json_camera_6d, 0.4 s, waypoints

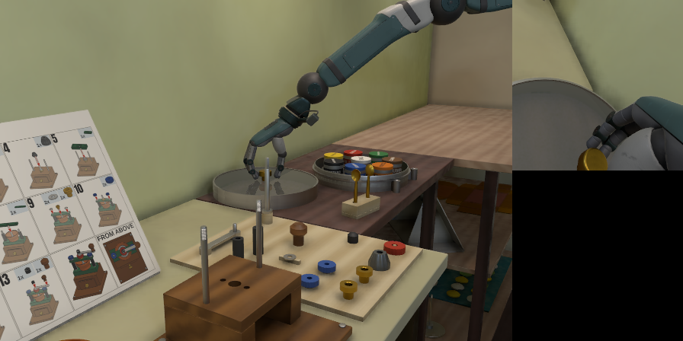R 25 6 1288, 1 97 25, -100 1 -1, 36, tips 15 20 124, 24 73 125, 6 70 125. Base. Camera 1250, -1 -97 -26
{"arm": {"position": [0.025, 0.006, 1.288], "rotation": [0.012, 0.255, -0.967, -1.000, 0.013, -0.009], "gripper": 0.036, "thumb": [0.015, 0.020, 0.124], "index": [0.024, 0.073, 0.125], "middle": [0.006, 0.070, 0.125]}, "base": [0.000, 0.000, 0.000]}

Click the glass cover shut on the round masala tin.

{"arm": {"position": [0.023, 0.008, 1.288], "rotation": [0.013, 0.253, -0.967, -1.000, 0.013, -0.010], "gripper": 0.031, "thumb": [0.015, 0.024, 0.123], "index": [0.024, 0.072, 0.125], "middle": [0.006, 0.066, 0.124]}, "base": [0.000, 0.000, 0.000]}
